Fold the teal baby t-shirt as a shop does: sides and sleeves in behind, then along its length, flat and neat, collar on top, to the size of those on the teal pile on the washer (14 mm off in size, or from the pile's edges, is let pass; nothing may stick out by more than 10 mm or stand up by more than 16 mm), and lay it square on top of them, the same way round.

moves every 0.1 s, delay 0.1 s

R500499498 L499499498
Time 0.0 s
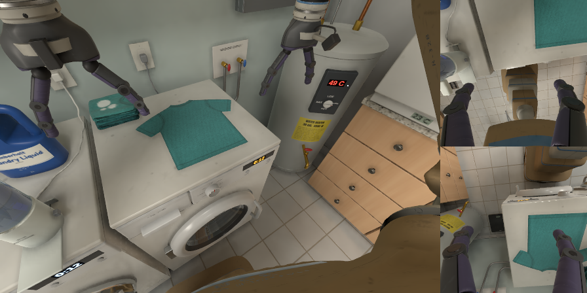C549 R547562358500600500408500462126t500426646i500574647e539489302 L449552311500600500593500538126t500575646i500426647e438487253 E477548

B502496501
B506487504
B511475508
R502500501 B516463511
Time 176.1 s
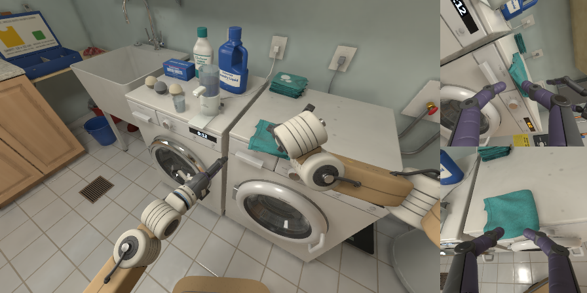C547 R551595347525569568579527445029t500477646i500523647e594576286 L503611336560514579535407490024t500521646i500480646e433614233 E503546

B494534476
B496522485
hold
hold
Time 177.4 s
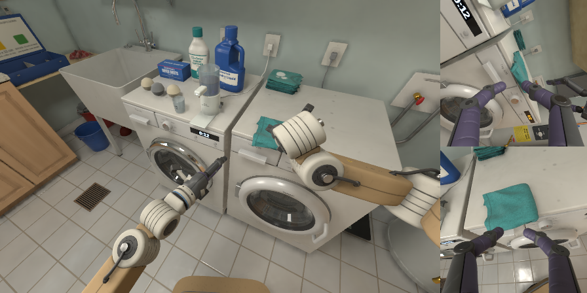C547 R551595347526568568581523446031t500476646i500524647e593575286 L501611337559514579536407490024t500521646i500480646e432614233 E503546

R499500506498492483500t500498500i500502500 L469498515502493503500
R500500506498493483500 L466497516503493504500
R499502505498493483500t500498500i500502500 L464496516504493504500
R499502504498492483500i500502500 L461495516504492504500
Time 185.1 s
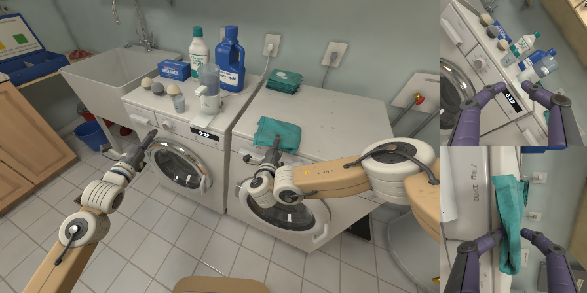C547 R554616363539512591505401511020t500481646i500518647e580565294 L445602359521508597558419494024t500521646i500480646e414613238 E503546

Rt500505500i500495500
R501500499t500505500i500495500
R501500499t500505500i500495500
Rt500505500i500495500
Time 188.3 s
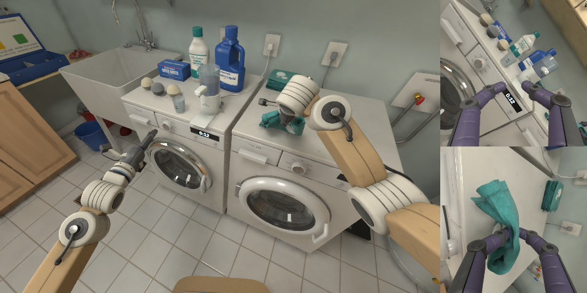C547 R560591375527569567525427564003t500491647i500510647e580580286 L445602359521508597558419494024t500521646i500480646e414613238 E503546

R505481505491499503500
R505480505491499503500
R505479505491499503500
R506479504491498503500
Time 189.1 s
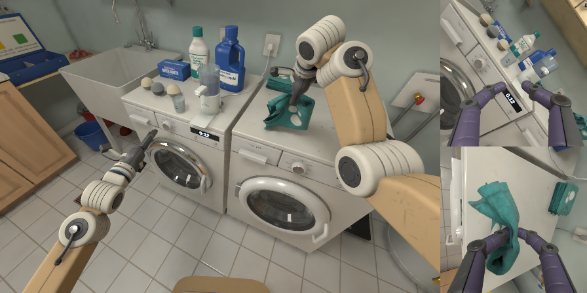C547 R563578379518584551527446579002t500491647i500510647e569564294 L445602359521508597558419494024t500521646i500480646e414613237 E503546

hold
hold
hold
hold
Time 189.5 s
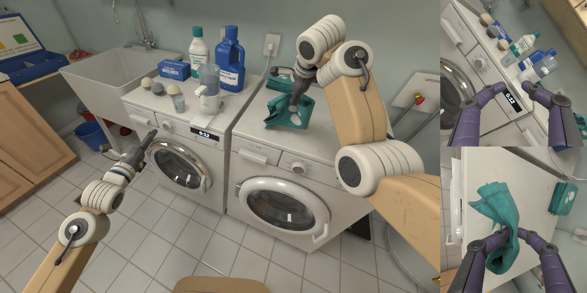C547 R563578379518584552527445579002t500491647i500510647e569564294 L445602359521508597558419494024t500521646i500480646e414613237 E503546

hold
hold
hold
hold
hold
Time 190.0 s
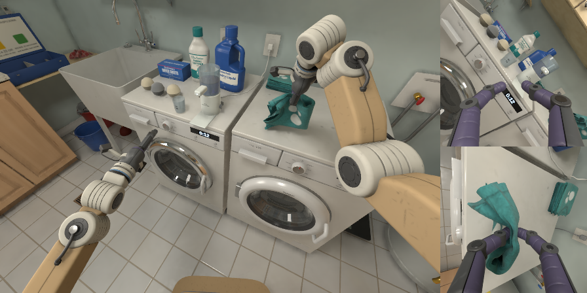C547 R563578379518584552527445579002t500491647i500510647e569564294 L445602359521508597558419494024t500521646i500480646e414613237 E503546

hold
hold
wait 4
Re500501499
hold
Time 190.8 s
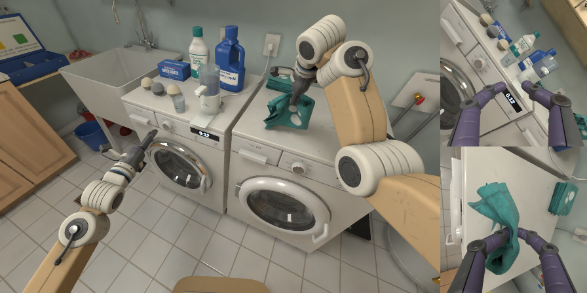C547 R563578379518584552527445579002t500491647i500510647e569564294 L445602359521508597558419494024t500521646i500480646e414612237 E503546

hold
hold
hold
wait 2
Re500501500
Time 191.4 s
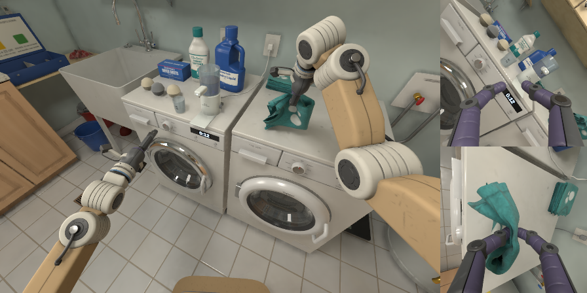C547 R563578379518584552527445579002t500491647i500510647e569565294 L445603359521508597558419494024t500521646i500480646e414613237 E503546

Re500501500
Re486483505
Re481475506
Re474469507
Re467462507
Re458455508
R503497498499499500500e464457508
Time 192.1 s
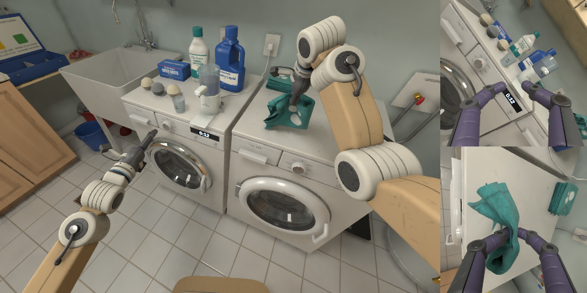C547 R563578379518584552527445579002t500491647i500510647e569566294 L445602359521508597558419494024t500521646i500480646e414613237 E503546

R510494497495495499500e458440510 Le501499501
R515487494492488498500e507458509
R519482493491484498500e469449503
R522493494489486497500e509482503
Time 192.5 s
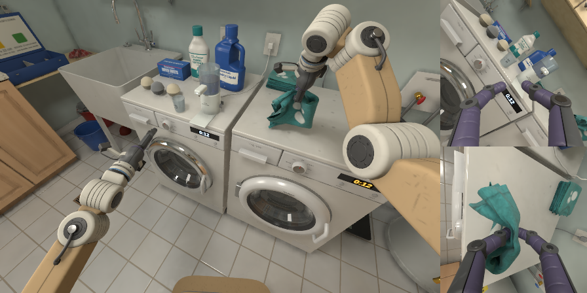C547 R567576378516587546518451585002t500491647i500510647e571553297 L445602359521508597558419494024t500521646i500480646e415613237 E503546

R523490496490487497500e509486502 L500498499
R523491495490488497500e509488501
R522491495490488496500e508486501
R522493494490487496500e476457501
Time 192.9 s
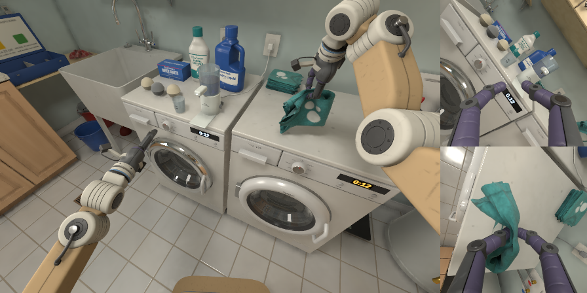C547 R576573376513593535500465594002t500491647i500510647e574548298 L445602359521508597558419494024t500521646i500480646e414613237 E503546

R522495494492486496500
R531494491496484494500
R541493487498482492500
R538494487497482492500
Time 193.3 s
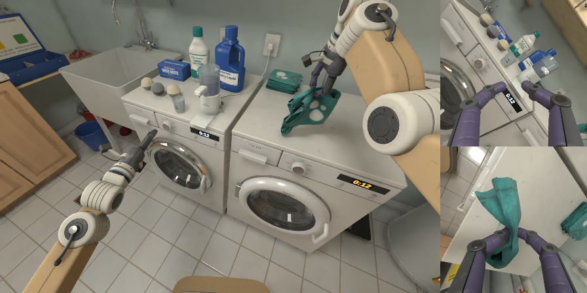C547 R583572375508596527481475595002t500491647i500510647e573539298 L445602359521508597558419494024t500521646i500480646e415613237 E503546

R528496491496484494500
R523497492495485496500
R524496492496484496500
R524496492496484496500
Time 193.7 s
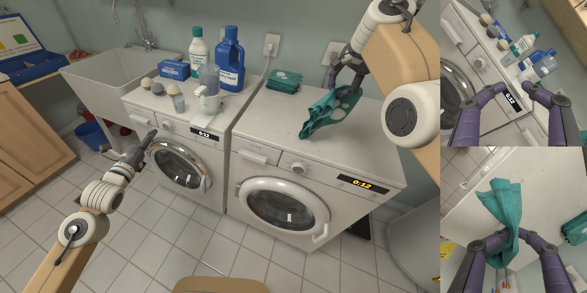C547 R595570372509597523458483589002t500491647i500510647e579537297 L445602359521508597558419494024t500521646i500480646e414613237 E503546

R524497492497484496500
R523497492498484496500
R523498492499484496500e513502499
R523497492499484496500
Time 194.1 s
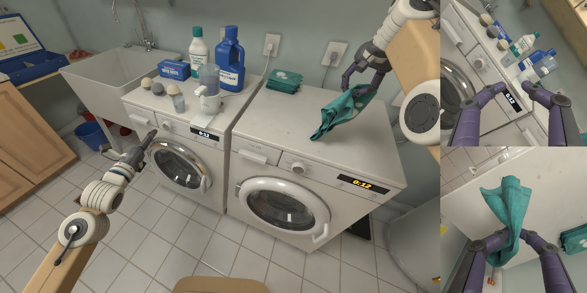C547 R605570370509597521438489577002t500491647i500510647e584537297 L445602359521508597558419494024t500521646i500480646e414613237 E503546

R523496492499484496500
R522497492498484496500
R522497491498484495500
R522496491499485495500
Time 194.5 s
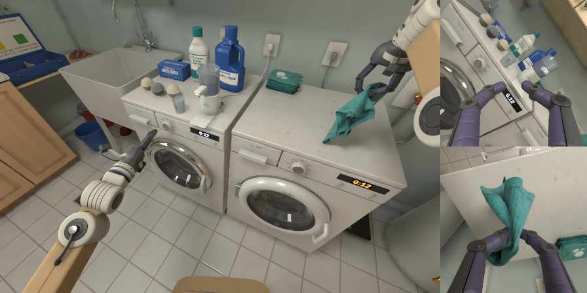C547 R613569368509597521423494563002t500491647i500510647e589537296 L445602359521508597558419494024t500521646i500480646e414613237 E503546

R521497491499485495500
R521497490498484495500
R520497490498485495500
R521496490498485495500
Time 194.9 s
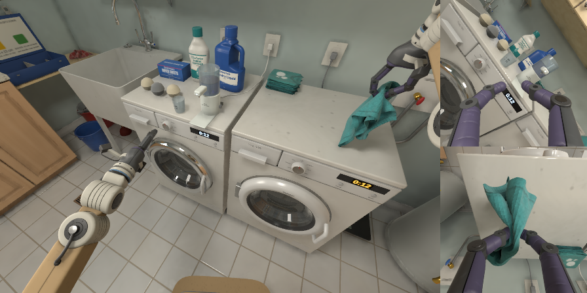C547 R623568364512597521409502542002t500491647i500510647e596539293 L445602359521508597558419494024t500521646i500480646e414613237 E503546

R521497490498485495500
R520497491499485494500
R519497492499485493500
R519497492499485492500
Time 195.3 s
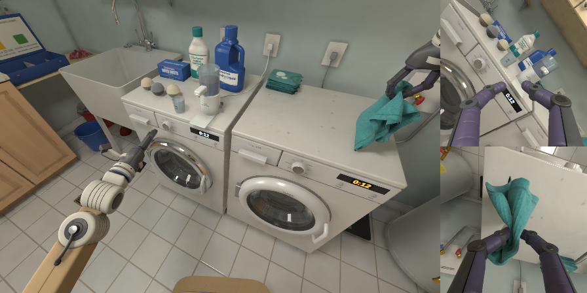C547 R632568361514597521403509523002t500491647i500510647e599540292 L445602359521508597558419494024t500521646i500480646e414613237 E503546

R520496492499485492500
R519497492499486492500
R518496492500486492500
R517497491500486492500
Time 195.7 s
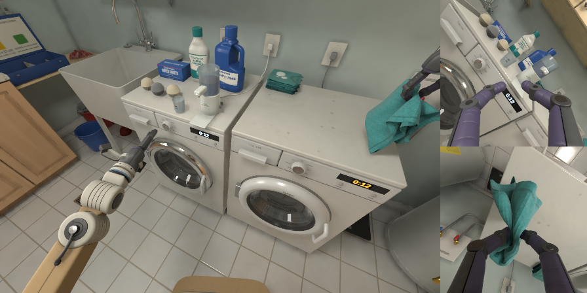C547 R641567359520595523402521500002t500491647i500510647e604543289 L445602359521508597558419494024t500521646i500480646e414613237 E503546

R516497489499487491500
R514497488499487490500
R512497488499488489500
R512497487499489487500
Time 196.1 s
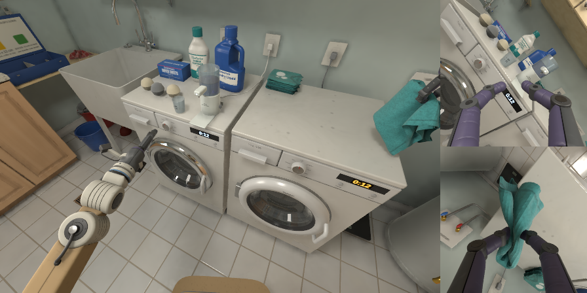C547 R647566355527593527407532483002t500491647i500510647e607548288 L445602359521508597558419494024t500521646i500480646e414613237 E503546

R512497487499490487500
R512498487499490487500
R511498487499490487500
R509498486499490487500
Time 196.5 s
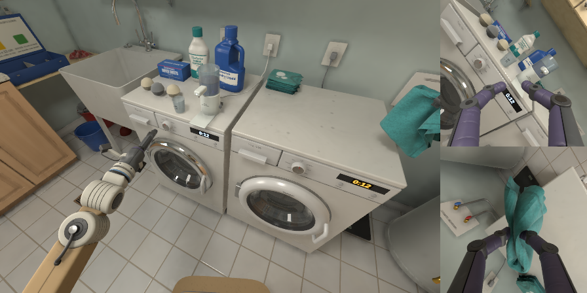C547 R654565350540586531419549467002t500491647i500510647e610559284 L445602359521508597558419494024t500521646i500480646e414613237 E503546

R508498485499489487500
R507497487499491489500
R504497492499495494500
hold
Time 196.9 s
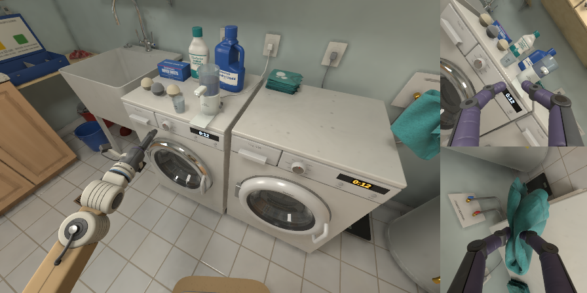C547 R657565345549580536433560457002t500491647i500509647e611565281 L445602359521508597558419494024t500521646i500480646e414613238 E503546

hold
hold
hold
hold
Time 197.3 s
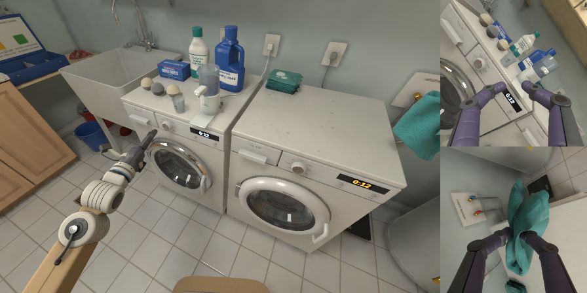C547 R658565345550579536434561456002t500491647i500509647e611565281 L445602359521508597558419494024t500521646i500480646e414613238 E503546

R497498498
hold
hold
hold
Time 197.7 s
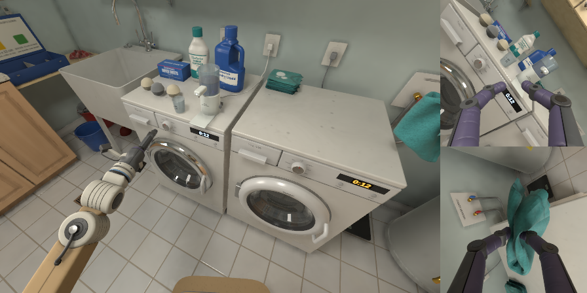C547 R657565345549579535434561456002t500491647i500509647e611566281 L445602359521508597558419494024t500521646i500480646e414613238 E503546

hold
R499498499 E499500
E484495
E456487
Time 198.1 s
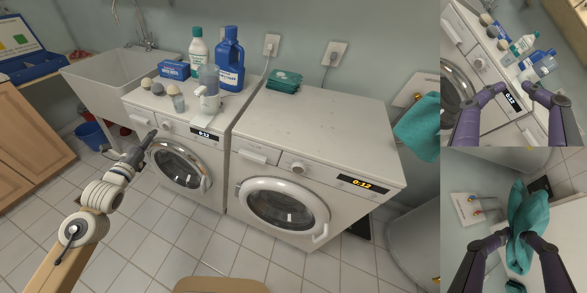C547 R657565345549579536434561455002t500491647i500509647e611566281 L445602359521508598558419494024t500521646i500480646e414613237 E503546

E421476
E390467
E371461
E370461
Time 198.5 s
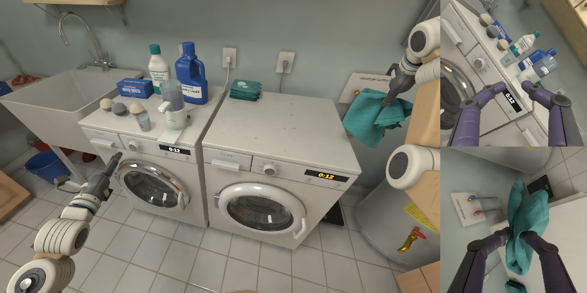C543 R622567381539579547448561440002t500491647i500509647e594567307 L413604340495508600558419509024t500521646i500480646e415614214 E488541

E386466
E417475
hold
hold
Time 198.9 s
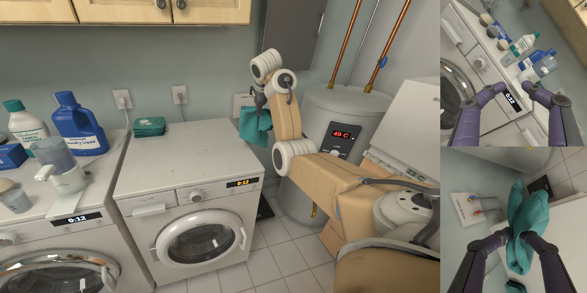C533 R529570420510579560485561422002t500491647i500509647e542571342 L369607279446508584545419537024t500521646i500480646e434618172 E458532

hold
hold
hold
hold
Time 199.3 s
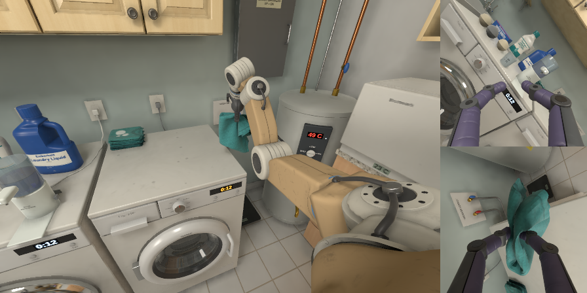C533 R520570421507579560489561421002t500491647i500509647e537571344 L367608274442508581543419539024t500521646i500480646e436618169 E455531

hold
hold
hold
hold
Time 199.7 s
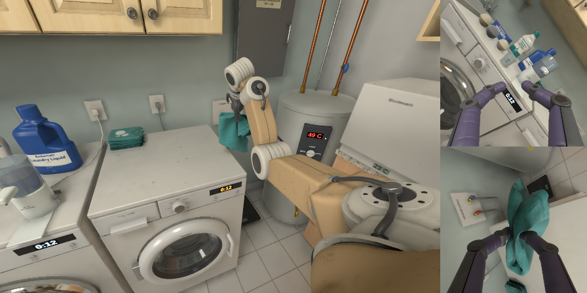C533 R520570421507579560489561421002t500491647i500509647e537571344 L367608273442508581543419539024t500521646i500480646e436618169 E455531

B504500503
B510498509
B517497515
B523495521
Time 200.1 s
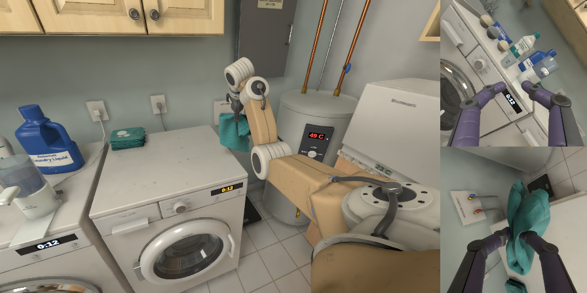C532 R520570422507579561489561422002t500491647i500509647e536571345 L367607274442508581544419539024t500521646i500480646e436618170 E455531

B530494527
B536494532
B540493535
R499498498 B543492538
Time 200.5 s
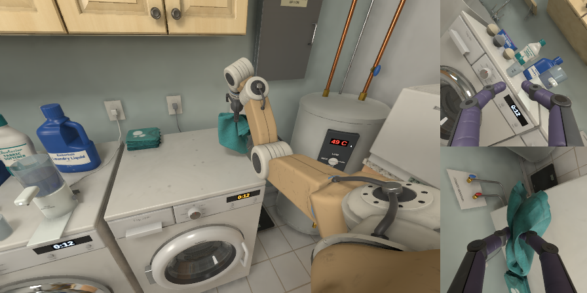C533 R520571422507579560489561421002t500491647i500509647e533571346 L367608274442508581543419539024t500521646i500480646e435618171 E455531

B546492541
B548492542
L500499498 B550492544
B549492543
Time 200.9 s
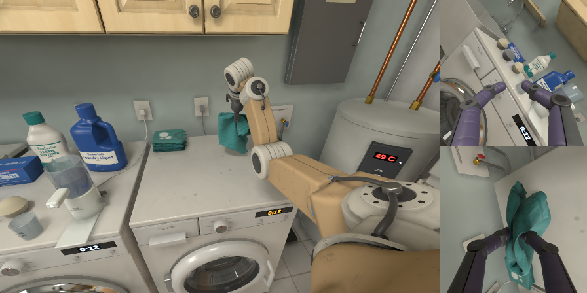C533 R520570422507579560489561421002t500491647i500509647e533571347 L367608274442508581543419539024t500521646i500480646e435618170 E455531

B546492541
B545492540
B542493537
R500498498501499500500 B537493532
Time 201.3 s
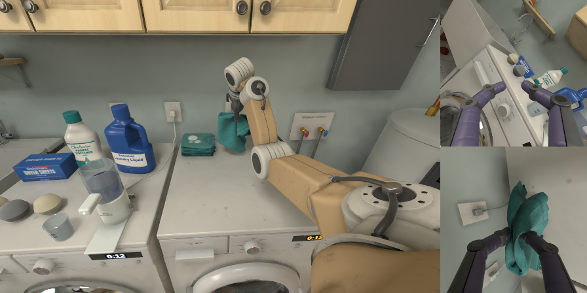C533 R520571421507579560489561421002t500491647i500509647e534571346 L367608273442508581543419539024t500521646i500480646e436618170 E455531

B531494528
B526495523
B520496517
B513497511
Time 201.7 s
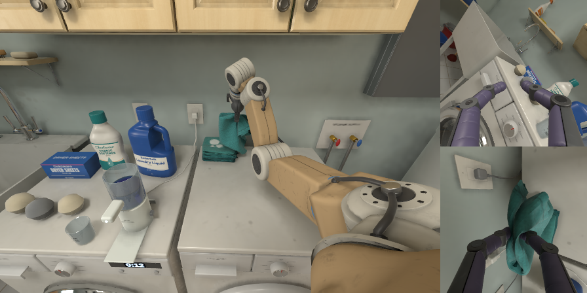C533 R520571421507579561489561422002t500491647i500509647e537572343 L367608273442508581543419539024t500521646i500480646e437618168 E455531

B506499505
hold
hold
hold
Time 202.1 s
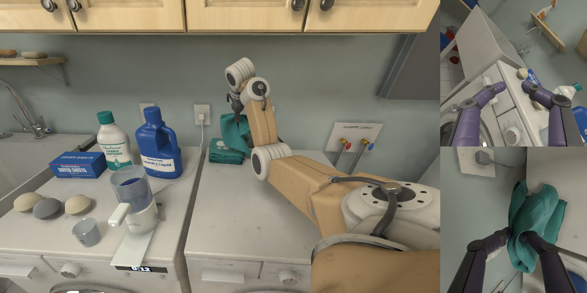C533 R520570421507579561489561422002t500491647i500509647e537572343 L367608273442508581544419539024t500521646i500480646e437618169 E455531

hold
hold
hold
hold
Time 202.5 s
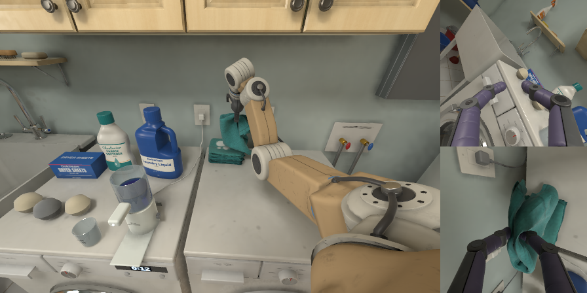C533 R520571421506579561489561422002t500491647i500509647e537571344 L367608273442508581543419539024t500521646i500480646e436618169 E455531

hold
hold
hold
hold
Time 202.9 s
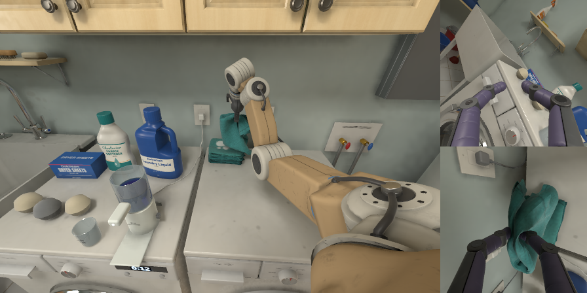C533 R520570421506579561489561422002t500491647i500509647e537572344 L367608273442508581543419539024t500521646i500480646e436618169 E455531

hold
hold
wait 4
R501497499
R502491503501500499500
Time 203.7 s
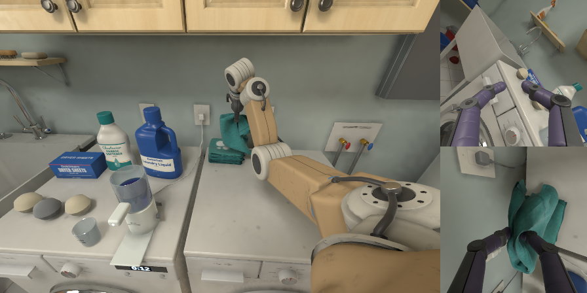C533 R520570421506579561489561422002t500491647i500509647e537572344 L367608273442508581543419539024t500521646i500480646e436618169 E455531

R503484508502501499500
R503483511503501499500
R503486513503501499500
R504491514
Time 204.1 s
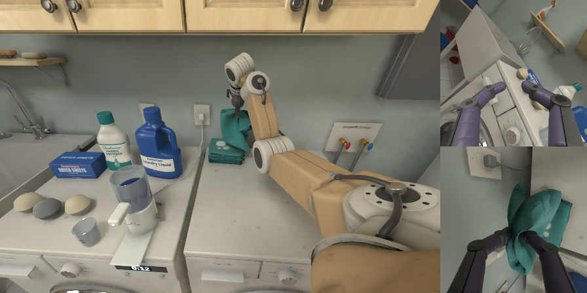C533 R521566425508578562489563423002t500491647i500509647e538567345 L367608273442508581544419539024t500521646i500480646e436618169 E455531

R504496514502500500500
R504498515503500500500
R503498516
R503499517503499500500
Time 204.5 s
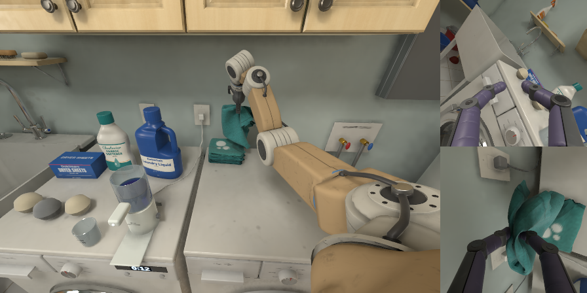C533 R523565432509576564489565425002t500491647i500509647e540561347 L367608273442508581543419539024t500521646i500480646e436618169 E455531

R503499517503499500500
R503500518
R503501517502500500500
R502500511
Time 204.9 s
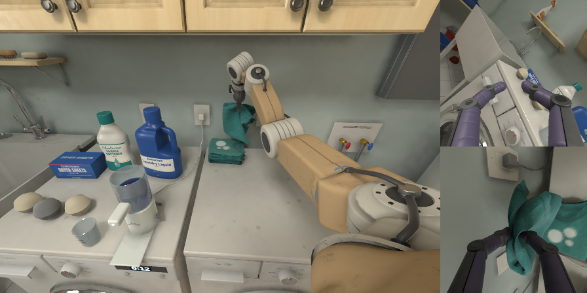C533 R524565441509574566489567426002t500491647i500509647e542554349 L367608273442508581544419539024t500521646i500480646e436618169 E455531

hold
hold
hold
R500498497501500500500
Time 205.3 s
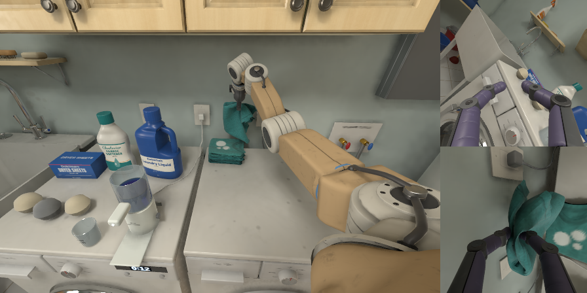C533 R525566443509574567489568427002t500491647i500509647e542553349 L367608273442508581543419539024t500521646i500480646e436618169 E455531

B503502500
B511509500
B521516500
B526520500
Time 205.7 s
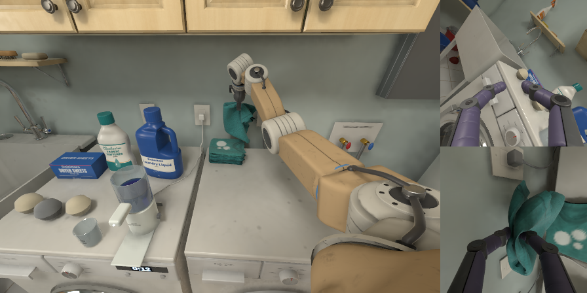C533 R524566443509573567489568428002t500491647i500509647e541553349 L366607273442507581544419539024t500521646i500480646e435618169 E455531

R497498499 B523519500
B515513500
hold
hold
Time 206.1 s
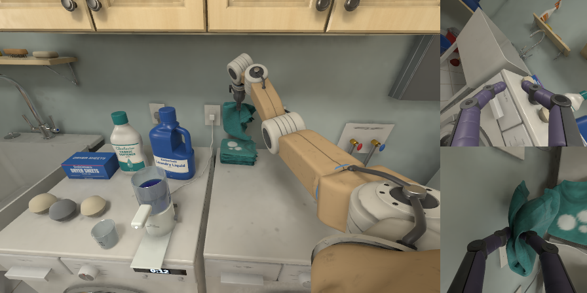C533 R525565443510573567490568428002t500491647i500509647e545554348 L368608273442508581543419539024t500521646i500480646e438618169 E455531

hold
hold
hold
hold
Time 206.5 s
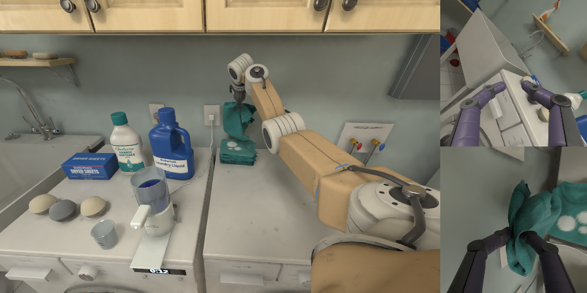C533 R525566443509573567489568427002t500491647i500509647e542553349 L367608273442508581544419539024t500521646i500480646e436618169 E455531

hold
hold
hold
hold
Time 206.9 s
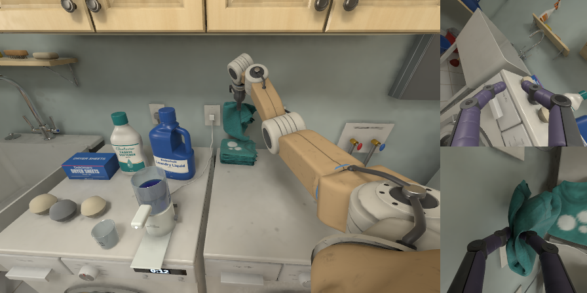C533 R525566443509573567489568428002t500491647i500509647e542553349 L367608273442508581544419539024t500521646i500480646e436618169 E455531

hold
hold
hold
hold
